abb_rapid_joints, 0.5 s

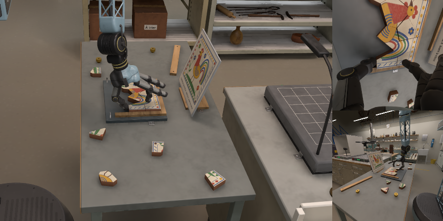R joints -36 80 -22 117 -19 -33 55, 581 95 57, 33 -1 -94, 94 -3 33, 70, tips 0 -43 177, 30 126 155, 0 51 178, -30 125 157. Torso joints 854. Base. Camera 350 -1277 1013, 21 79 -58, 98 -21 7
MoveAbsJ [-36.4,79.8,-21.9,116.6,-18.6,-33.1,54.6], vmax, fine, tool0;
g_MoveTo 70.5;
Set_thumb [0.0,-43.0,176.6];
Set_index [30.3,126.5,155.1];
Set_middle [0.0,50.7,177.8];
Set_ring [-30.3,124.7,157.0];
Set_torso [854.1];
Set_base [0.0,0.0,0.0];

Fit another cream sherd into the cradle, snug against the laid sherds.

MoveAbsJ [-36.5,79.8,-21.9,116.7,-18.5,-33.1,54.5], vmax, fine, tool0;
g_MoveTo 69.7;
Set_thumb [0.0,-43.7,175.9];
Set_index [30.3,124.5,157.1];
Set_middle [0.0,48.7,177.8];
Set_ring [-30.3,124.7,156.0];
